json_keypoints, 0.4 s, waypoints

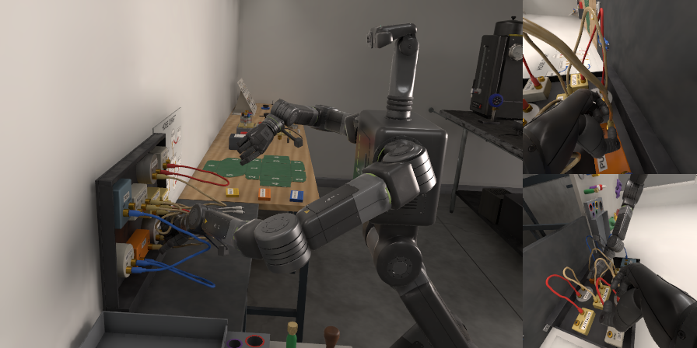R 416 -170 1115, 72 0 -69, 0 100 1, 13, tips 17 27 106, 17 67 107, 6 44 74, -10 40 66, -21 39 59. L 615 29 911, 77 1 -64, -1 100 0, 13, tips 17 -27 107, 17 -67 108, 6 -43 74, -10 -40 66, -21 -39 59. Base. Camera 309 1227 1513, 3 -96 -29, -100 -4 4
{"right": {"points": [329.4, -170.6, 1197.3, 416.4, -186.7, 1114.5, 416.4, -153.6, 1114.7], "thumb": [17.3, 27.2, 106.1], "index": [17.3, 66.8, 107.4], "middle": [6.3, 43.7, 74.2], "ring": [-9.9, 40.4, 65.9], "little": [-21.3, 39.1, 59.3]}, "left": {"points": [523.0, 28.1, 988.4, 614.7, 45.8, 911.3, 615.1, 12.5, 911.3], "thumb": [16.9, -26.9, 106.7], "index": [17.2, -66.9, 107.7], "middle": [6.3, -43.5, 74.1], "ring": [-9.7, -40.0, 65.9], "little": [-21.2, -38.7, 59.4]}, "base": [0.0, 0.0, 0.000]}

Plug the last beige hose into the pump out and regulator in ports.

{"right": {"points": [329.4, -170.8, 1197.1, 416.5, -186.8, 1114.5, 416.5, -153.9, 1114.7], "thumb": [17.4, 27.4, 106.0], "index": [16.7, 67.2, 107.6], "middle": [6.3, 43.8, 74.4], "ring": [-10.0, 40.6, 66.3], "little": [-21.0, 39.1, 59.3]}, "left": {"points": [472.6, 64.9, 1012.0, 564.1, 82.7, 934.6, 564.5, 49.5, 934.6], "thumb": [16.6, -26.2, 106.9], "index": [16.6, -67.0, 107.6], "middle": [6.1, -44.0, 74.4], "ring": [-9.7, -40.1, 65.6], "little": [-20.8, -38.8, 59.4]}}
